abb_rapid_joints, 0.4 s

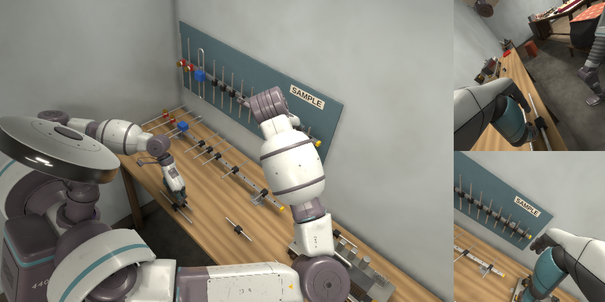R joints 107 40 -47 113 63 -111 55, 687 -157 503, 0 0 -100, 100 0 0, 119, tips 21 -14 152, 30 130 154, 6 130 155. L joints 68 67 -63 125 92 -57 -43, 491 185 71, 1 0 -100, -1 100 0, 20, tips 21 -30 153, 23 -86 155, 9 -54 92. Torso joints 471. Base. Camera 10 -599 1211, 51 52 -68, 74 -68 4
T_ROB_R: MoveAbsJ [106.9,40.4,-46.8,113.0,62.9,-111.0,54.7], vmax, fine, tool0;
T_ROB_R: g_MoveTo 119.0;
T_ROB_R: Set_thumb [21.3,-13.6,151.9];
T_ROB_R: Set_index [29.9,129.6,153.6];
T_ROB_R: Set_middle [5.7,130.2,154.5];
T_ROB_L: MoveAbsJ [68.2,67.2,-62.5,125.0,91.6,-57.0,-43.4], vmax, fine, tool0;
T_ROB_L: g_MoveTo 19.9;
T_ROB_L: Set_thumb [21.2,-29.6,153.0];
T_ROB_L: Set_index [22.5,-85.9,154.6];
T_ROB_L: Set_middle [8.9,-54.0,92.3];
Set_torso [470.7];
Set_base [0.0,0.0,0.0];

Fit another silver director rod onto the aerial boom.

T_ROB_R: MoveAbsJ [106.9,40.4,-46.8,113.1,63.0,-111.1,54.8], vmax, fine, tool0;
T_ROB_R: Set_thumb [21.2,-13.5,151.9];
T_ROB_L: MoveAbsJ [66.2,65.8,-63.6,122.9,89.9,-55.9,-44.7], vmax, fine, tool0;
T_ROB_L: g_MoveTo 19.8;
T_ROB_L: Set_thumb [21.5,-28.8,152.6];
T_ROB_L: Set_index [22.5,-85.7,154.3];
T_ROB_L: Set_middle [8.9,-53.6,92.1];
Set_base [0.1,0.0,0.0];
